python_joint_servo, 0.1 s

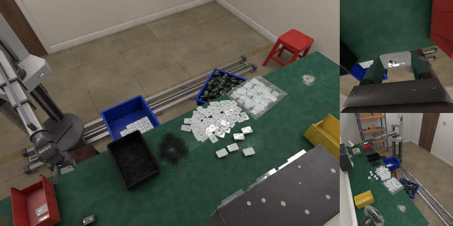R joints 25 161 191 0 -90 16, 731 -320 902, 0 0 -100, -66 -75 0, 63. Torso joints 615. Base. Camera 1395 -438 1917, -26 51 -82, 91 42 -3
arm.servo_j([0.438, 0.161, 0.191, -0.004, -1.573, 0.283])
arm.gripper.move(0.063)
torso.move(0.615)
base.move(0.000, 0.000, 0.000)

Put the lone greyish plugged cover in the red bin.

arm.servo_j([0.449, 0.161, 0.191, -0.004, -1.573, 0.272])
arm.gripper.move(0.061)
torso.move(0.614)
